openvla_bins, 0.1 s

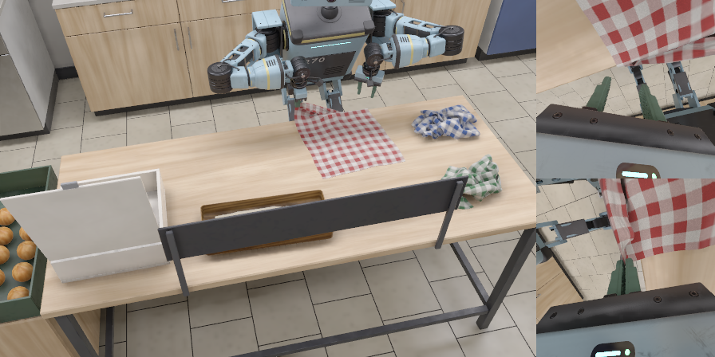R 124 -318 2138, 0 53 85, 19 83 -53, 3. L 418 -366 2157, 1 58 81, -93 -29 22, 48. Base. Camera 1386, -3 -70 -71

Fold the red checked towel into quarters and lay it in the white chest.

128 128 128 128 128 128 14 131 131 123 127 135 138 110 128 128 128
